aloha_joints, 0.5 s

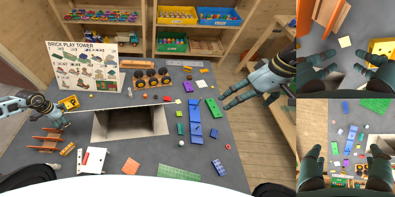R joints 139 77 -125 128 -74 95 128, 362 -289 1133, 0 0 -100, -18 98 0, 112, tips 19 -66 131, 19 66 131, -19 66 131, -19 -66 131. L joints 66 87 -102 98 -94 50 44, 371 469 847, 8 -6 -100, 84 55 3, 38, tips 19 27 111, 19 -27 112, -19 -27 112, -19 26 111. Torso joints 779. Base. Head 4 56. Camera 123 6 1467, 56 4 -83, 7 -100 0
[1.150, 1.519, -1.773, 1.702, -1.641, 0.870, 0.770, 0.34, 0.019, 0.027, 0.111, 0.019, -0.027, 0.112, -0.019, -0.027, 0.112, -0.019, 0.026, 0.111, 2.431, 1.337, -2.177, 2.226, -1.285, 1.649, 2.236, 1.00, 0.019, -0.066, 0.131, 0.019, 0.066, 0.131, -0.019, 0.066, 0.131, -0.019, -0.066, 0.131, 0.779, 0.000, 0.000, 0.000, 0.072, 0.978]

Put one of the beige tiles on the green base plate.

[1.141, 1.504, -1.777, 1.688, -1.645, 0.857, 0.800, 0.33, 0.019, 0.026, 0.111, 0.019, -0.027, 0.112, -0.019, -0.027, 0.112, -0.019, 0.027, 0.112, 2.431, 1.338, -2.177, 2.227, -1.285, 1.650, 2.236, 1.00, 0.019, -0.066, 0.131, 0.019, 0.066, 0.131, -0.019, 0.066, 0.131, -0.019, -0.066, 0.131, 0.779, 0.000, 0.000, 0.000, 0.072, 0.978]
